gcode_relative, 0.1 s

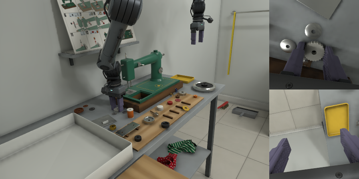R 159 -365 255, 0 0 -100, 0 100 0, 94. L 249 306 15, 0 0 -100, 99 14 0, 37. Base. Camera -430 854 449, 66 -66 -36, -73 -68 -7

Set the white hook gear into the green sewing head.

T2 G91 G1 X-1.3 Y-1.0 Z12.0 A0.0 B0.0 C0.5 S31.2
